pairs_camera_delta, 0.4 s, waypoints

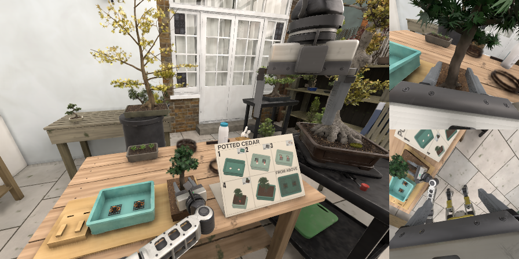R 188 -31 289, 0 92 39, 93 14 -34, 110. L -52 235 646, -40 -23 89, 91 -19 37, 57. Base. Camera 569, 0 -92 -39

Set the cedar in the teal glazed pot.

R: position x=+1 y=+0 z=+0 | L: position x=-3 y=-2 z=+6 rotation rx=+0.0 ry=+0.1 rz=+0.0 | base forward=+0 left=+0 turn_left=+0.0
